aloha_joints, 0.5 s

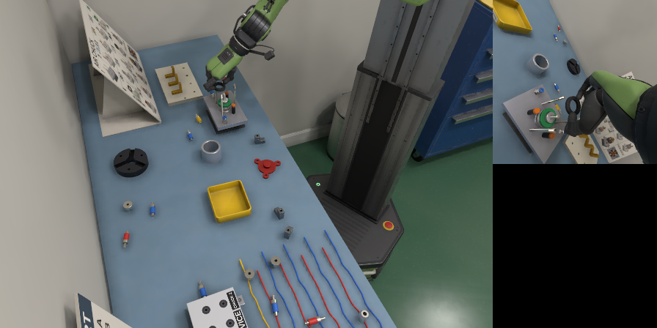R joints -25 40 117 -62 31, 356 -395 145, -5 -34 -94, 98 -17 1, 20, tips 17 22 107, 17 70 108, 6 44 65, -10 42 57. Torso joints 930. Base. Camera 1074 300 927, -51 -41 -76, -63 78 1
[-0.439, 0.705, 2.034, -1.077, 0.539, 0.21, 0.017, 0.022, 0.107, 0.017, 0.070, 0.108, 0.006, 0.044, 0.065, -0.010, 0.042, 0.057, 0.930, 0.000, 0.000, 0.000]

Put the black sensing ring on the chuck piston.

[-0.494, 0.704, 2.012, -0.997, 0.537, 0.05, 0.017, 0.025, 0.106, 0.018, 0.065, 0.107, 0.006, 0.044, 0.065, -0.010, 0.041, 0.058, 0.930, 0.000, 0.000, 0.000]
